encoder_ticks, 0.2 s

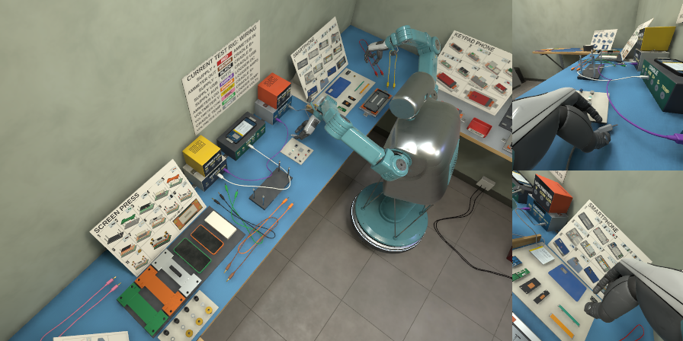R joints 150 72 -80 123 -84 100 -125, 470 -310 220, 0 4 -100, 100 -7 0, 11, tips 15 28 124, 15 65 125, 6 44 75. L joints 136 3 -127 86 -92 101 17, 644 163 21, 60 23 -77, 36 -93 0, 12, tips 15 -28 124, 15 -66 125, 6 -44 74. Torso joints 87. Base. Camera 243 1246 1474, 27 -46 -85, -86 -51 -1
3750,2873,1142,3445,1097,3187,629,11,15,28,124,15,65,125,6,44,75,3591,2083,600,3029,999,3194,2243,12,15,-28,124,15,-66,125,6,-44,74,87,0,0,2048

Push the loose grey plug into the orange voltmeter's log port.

3749,2872,1142,3444,1096,3186,629,11,15,28,124,14,65,126,6,44,75,3580,2082,595,3024,991,3186,2246,12,14,-28,124,15,-66,125,7,-44,74,87,0,0,2048
